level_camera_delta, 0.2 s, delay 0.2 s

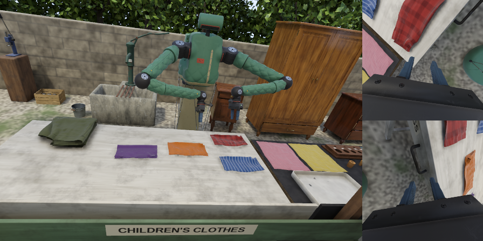R 251 721 1331, 5 83 -56, 2 -56 -83, 37. L 512 645 1295, 6 92 -39, -47 37 80, 43. Base. Camera 1565, 6 48 87, 99 -12 0

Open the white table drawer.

R513529501497498500497 L492490461512476512503 B500500500
